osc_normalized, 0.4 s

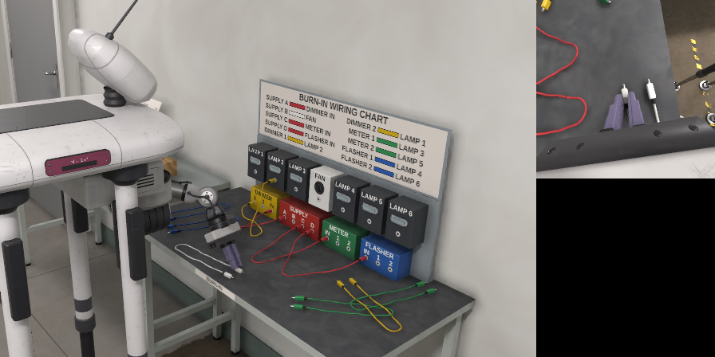R 547 5 22, 7 -57 -82, -99 -14 1, 10. Camera -460 -1277 922, 62 70 -35, 76 -65 4

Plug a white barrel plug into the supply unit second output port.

[0.072, 0.024, 0.264, -0.002, 0.001, 0.126, 1.00]
